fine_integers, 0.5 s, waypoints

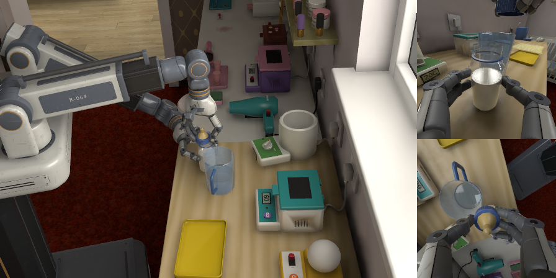R 544 -183 1020, -1 1 -100, -85 53 1, 36, tips 0 -27 145, 12 25 146, -12 26 146. L 554 -122 906, 40 -90 -17, -91 -40 -1, 49, tips 0 33 145, 12 -33 146, -12 -33 146. Camera 393 -1410 1930, 11 79 -60, 98 -19 -7
54362,-18313,101994,15137,-27426,-177,3611,0,-2737,14487,1152,2519,14636,-1151,2649,14645,55401,-12240,90583,16577,-10849,14016,4926,0,3294,14497,1152,-3348,14649,-1152,-3338,14630

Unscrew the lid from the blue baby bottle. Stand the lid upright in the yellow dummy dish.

51123,-30584,100152,9992,-29676,-155,2112,0,140,13301,1152,341,13854,-1151,362,13857,55436,-12256,91310,17449,-11066,13650,6800,0,4339,14492,1152,-4205,14646,-1151,-4245,14629
